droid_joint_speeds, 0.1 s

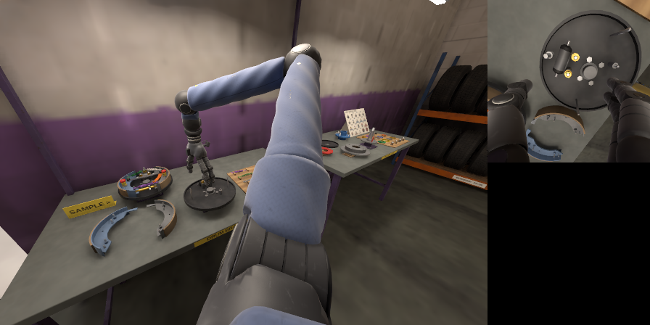R joints 13 121 -23 114 -70 24 -46, 466 -728 147, 0 0 -100, -90 43 0, 138, tips 0 -80 180, 15 80 181, -15 80 181. Torso joints 599. Base. Head -76 27. Camera 75 -98 577, 22 -86 -46, -97 -24 0

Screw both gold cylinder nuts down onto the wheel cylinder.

[0.00, 0.00, 0.00, 0.00, 0.00, 0.00, 0.00, 0.00, 0.000, 0.000, 0.000, 0.000, 0.000, 0.000, 0.000, 0.000, 0.000, 0.000, 0.000, 0.000, 0.00, 0.00, 0.00]
